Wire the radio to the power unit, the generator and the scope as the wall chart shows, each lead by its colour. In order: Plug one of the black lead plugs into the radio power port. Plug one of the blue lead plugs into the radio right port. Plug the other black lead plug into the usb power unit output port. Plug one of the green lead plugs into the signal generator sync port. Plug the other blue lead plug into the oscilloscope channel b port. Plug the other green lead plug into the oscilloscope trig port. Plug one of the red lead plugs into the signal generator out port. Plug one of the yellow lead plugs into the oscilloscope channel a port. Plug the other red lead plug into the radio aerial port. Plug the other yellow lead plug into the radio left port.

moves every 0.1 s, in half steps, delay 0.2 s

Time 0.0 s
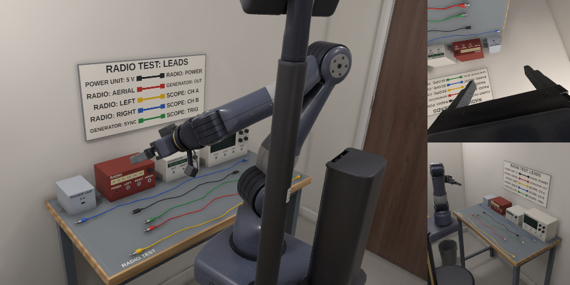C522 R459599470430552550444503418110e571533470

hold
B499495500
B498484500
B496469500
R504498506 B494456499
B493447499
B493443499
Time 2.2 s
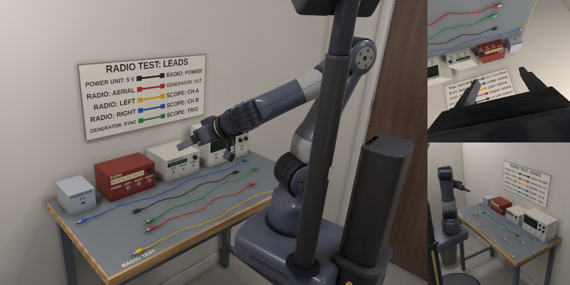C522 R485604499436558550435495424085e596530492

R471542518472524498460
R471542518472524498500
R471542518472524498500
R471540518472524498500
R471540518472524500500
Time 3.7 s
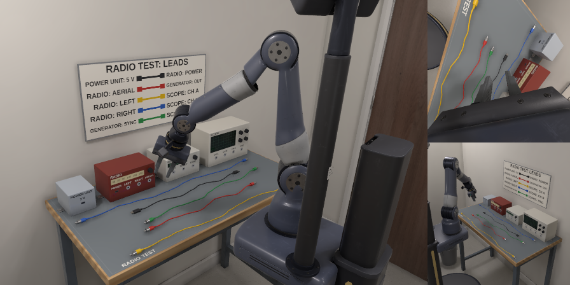C522 R462637513466591522406465500032e545528487

R473540520472524498500
R473540520472524498500
R471540520472526500500
R471540520472524500500
R472540522472524498500
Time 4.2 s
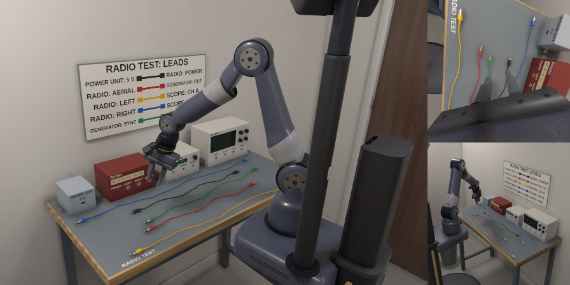C522 R453649519471596502410472534032e530534496

R472540522472524498500
R472540522470524500500
R474538522472524500500
R474540522472524498500
R473540520472524498500
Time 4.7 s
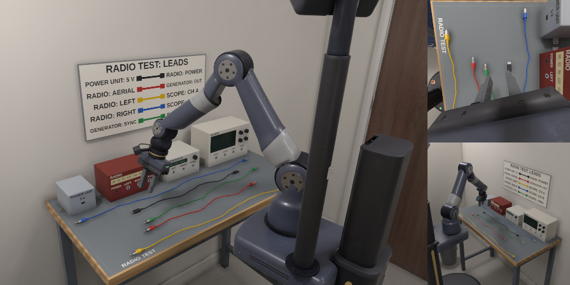C522 R445661524470594483421486559032e517544507

R474538522476522500500
R474538522486514501500
R475536518494506500500
R483526511
R493514509
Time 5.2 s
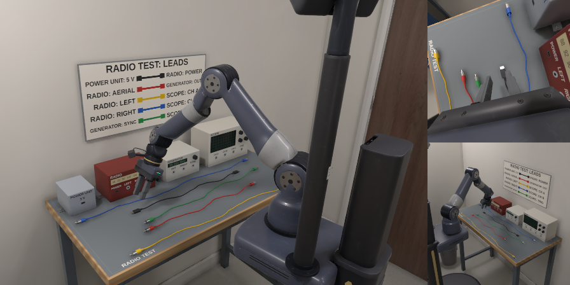C522 R437672530467590470433500574032e508557517

R498504504
hold
hold
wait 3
R504496498
hold
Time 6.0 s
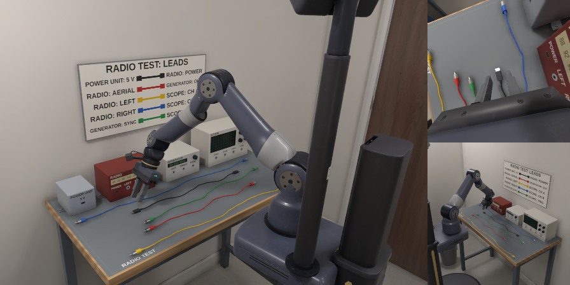C522 R435675532467590470433500574032e505561519

hold
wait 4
R502514498
R502532496
R502542494500502500500
R502542496
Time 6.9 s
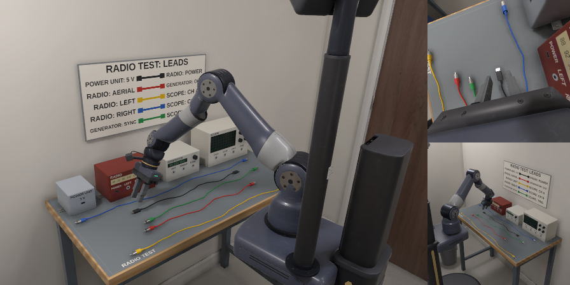C522 R435676531467590470433500574032e505561519

R504536498
R502526500
R502510500
hold
hold
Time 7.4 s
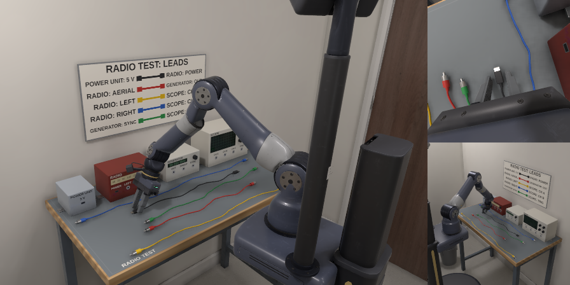C522 R435686530467590470433500575032e501567521

R502498500500500500475
hold
hold
hold
hold
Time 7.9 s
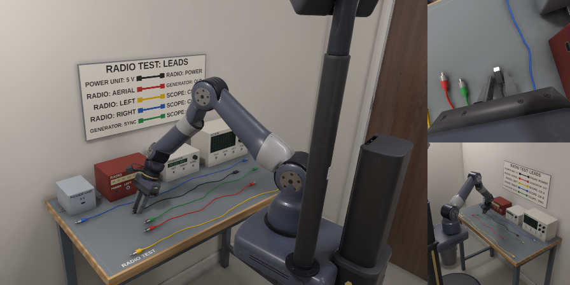C522 R435687530467590470433501575020e500568521

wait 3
R502486500500506502500
R500472502500514502500
R498466502500526500500
R498468500500534500500
R498470500500536500500
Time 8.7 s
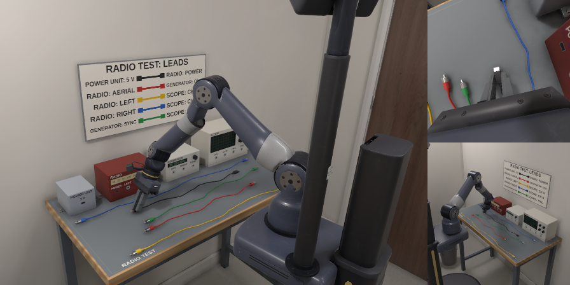C522 R435684531465590472437500578015e502565520

R498468502500538500500
R496470502500538500500
R496470502500538500500
R496470500500538500500
R496468500500538500500
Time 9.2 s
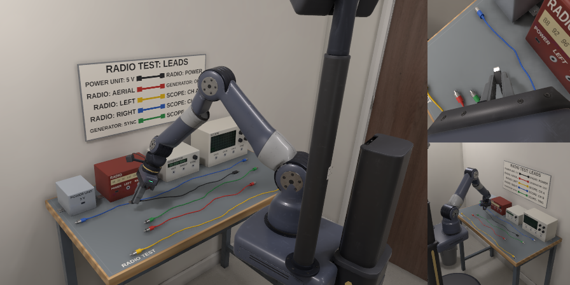C522 R433676531458590485467500594015e506557515

R492470501500538502500
R488474499500540502500
R482482499500540500500
R478492500500540500500
R476504506498538500500
